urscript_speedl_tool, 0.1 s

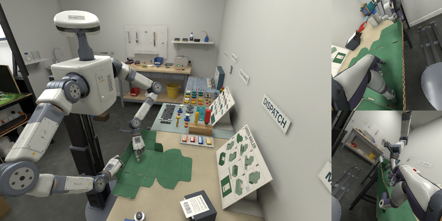R -281 751 676, 16 82 55, 22 -57 79, 29, tips 16 17 107, 16 77 108, 6 44 74, -10 40 66, -21 39 60. L -192 801 828, 1 100 -1, -31 1 95, 74, tips 13 15 122, 13 -105 124, 6 -44 74, -10 -40 66, -21 -39 60. Base. Camera 812, 0 47 88, 100 -1 0

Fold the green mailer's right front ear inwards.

speedl(in_tool([-0.071, 0.147, 0.039, 0.00, 0.00, 0.00]), a=5) # right
rq_move(178) # right
set_thumb([0.000, 0.000, 0.000]) # right
set_index([0.000, 0.000, 0.000]) # right
set_middle([0.000, 0.000, 0.000]) # right
set_ring([0.000, 0.000, 0.000]) # right
set_little([0.000, 0.000, 0.000]) # right
speedl(in_tool([0.000, 0.000, 0.000, 0.00, 0.00, 0.00]), a=5) # left
rq_move(68) # left
set_thumb([0.006, -0.011, 0.004]) # left
set_index([0.000, 0.000, 0.000]) # left
set_middle([0.000, 0.000, 0.000]) # left
set_ring([0.000, 0.000, 0.000]) # left
set_little([0.000, 0.000, 0.000]) # left
set_base([0.000, 0.000, 0.00])
